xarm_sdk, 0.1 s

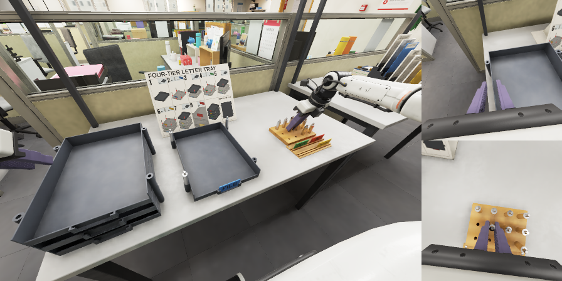R 541 -602 44, 31 1 -95, 3 -100 0, 14. L 541 302 168, 59 2 -81, 3 -100 0, 28. Base. Head -21 41. Camera 149 -30 458, 70 -27 -66, -36 -93 0
right.set_servo_cartesian([541.5, -602.1, 44.4, -179.9, -18.1, 1.5])
right.set_gripper_position(95)
left.set_servo_cartesian([541.5, 302.4, 167.9, 179.9, -35.8, 1.7])
left.set_gripper_position(184)
base.move(0.0, 0.0, 0.0)
head.move(-21.1, 41.0)

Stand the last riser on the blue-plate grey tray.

right.set_servo_cartesian([539.0, -594.7, 58.4, -179.9, -18.1, 1.5])
right.set_gripper_position(2)
left.set_servo_cartesian([541.4, 302.5, 168.0, 179.9, -35.8, 1.7])
base.move(-0.2, 0.0, 0.0)
head.move(-21.2, 41.1)
